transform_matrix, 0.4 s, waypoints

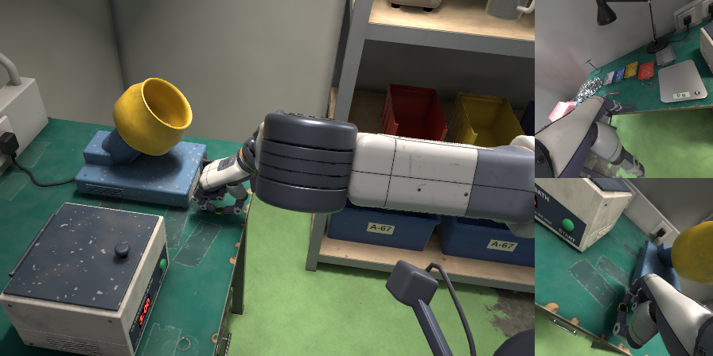R 390 -627 18, 0 -1 -100, 86 -51 0, 7, tips 18 31 106, 18 62 108, 7 43 68, -10 40 60, -21 39 54. L 499 -53 260, 0 0 -100, -100 0 0, 96, tips 15 12 123, 21 -106 124, 4 -106 125, -13 -107 122, -28 -104 102. Base. Camera 583 -16 672, -33 -68 -66, -92 38 6
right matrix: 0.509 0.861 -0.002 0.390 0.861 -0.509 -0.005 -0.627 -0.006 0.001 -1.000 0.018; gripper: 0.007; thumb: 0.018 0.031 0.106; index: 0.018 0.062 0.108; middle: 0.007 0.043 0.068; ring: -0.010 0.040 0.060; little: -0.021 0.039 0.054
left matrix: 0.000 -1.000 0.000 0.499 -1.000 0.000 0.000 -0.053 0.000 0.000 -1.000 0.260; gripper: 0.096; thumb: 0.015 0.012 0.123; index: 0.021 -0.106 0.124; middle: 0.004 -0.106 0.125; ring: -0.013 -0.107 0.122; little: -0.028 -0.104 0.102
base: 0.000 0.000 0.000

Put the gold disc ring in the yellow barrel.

right matrix: 0.510 0.860 -0.002 0.390 0.860 -0.510 -0.005 -0.627 -0.005 0.001 -1.000 0.039; gripper: 0.000; thumb: 0.018 0.032 0.105; index: 0.018 0.058 0.106; middle: 0.007 0.044 0.065; ring: -0.010 0.041 0.058; little: -0.021 0.040 0.053
